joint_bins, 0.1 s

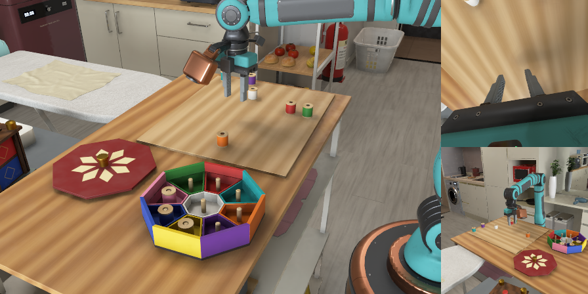R joints -9 2 94 0 84 -66, 671 93 95, 0 1 -100, -96 27 0, 43. Base. Camera 288 1107 579, 34 -79 -52, -93 -38 -2

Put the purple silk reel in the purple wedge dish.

137 129 126 128 128 119 100 128 128 128
